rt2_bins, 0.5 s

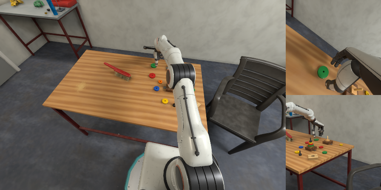R 905 225 63, 0 0 -100, 100 2 0, 66, tips 21 23 177, 34 110 178, 9 110 178, -14 57 93, -30 56 84. Base. Head 12 54. Camera 14 172 772, 57 12 -81, 20 -98 0

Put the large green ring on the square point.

0 129 144 114 129 128 128 131 128 128 128 128 128 128 128 128 128 128 128 128 128 128 128 128 128 128 128 128
